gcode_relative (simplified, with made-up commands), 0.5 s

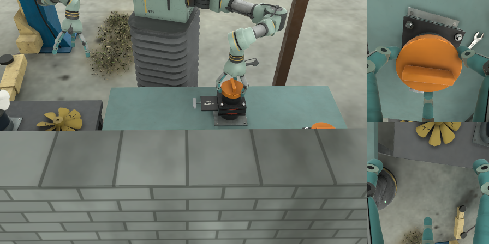R 431 -322 1073, 32 -9 -94, -9 -99 7, 142, tips 0 -82 147, 71 41 147, -71 41 147. L 441 436 1023, 0 0 -100, 51 86 0, 94, tips 0 56 147, 47 -27 146, -47 -26 146. Base. Camera 1559 534 1979, -66 -19 -73, -27 96 -1

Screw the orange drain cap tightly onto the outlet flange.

T2 G91 G1 X0.4 Y0.7 Z-12.5 A0.2 B-0.4 C0.7 S78.5
